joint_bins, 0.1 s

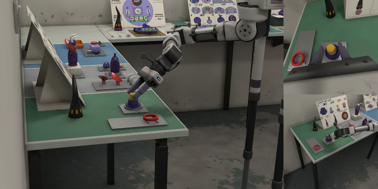R joints 49 78 -97 124 -150 69 71, 784 143 867, 75 19 -64, 25 -97 0, 47. Torso joints 610. Base. Camera 1116 1908 1455, -19 -93 -31, -98 20 1

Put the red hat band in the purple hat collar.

124 132 130 128 132 129 129 188 129 128 128 128
